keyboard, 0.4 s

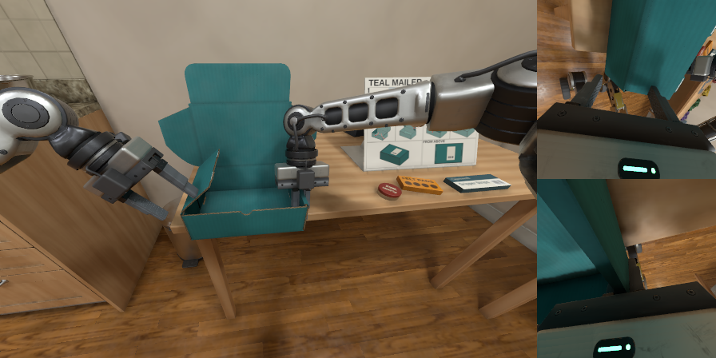R 75 316 293, 3 94 -34, 99 0 11, 9. L -180 241 253, 59 81 6, 80 -59 8, 80. Base. Head -7 36. Camera 1122, 0 59 81, 100 0 0

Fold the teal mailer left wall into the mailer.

R> x2 L> d27 f26 w5 k10 e4 j18 x20
